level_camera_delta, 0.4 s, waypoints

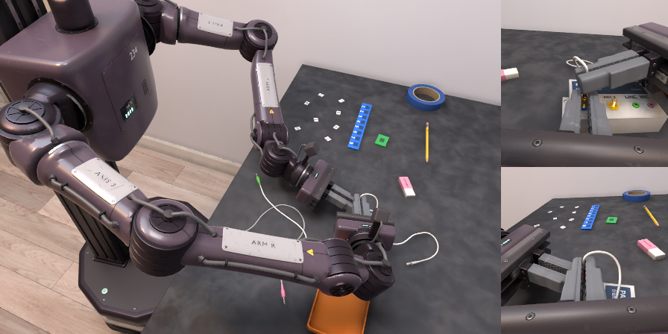R 240 635 488, 17 22 96, 98 0 -17, 3. L 233 661 495, 84 22 -49, -50 0 -86, 8. Camera 706, 0 73 68, 100 0 0

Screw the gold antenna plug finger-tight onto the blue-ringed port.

R501499500500500500498 L505500502501572500492
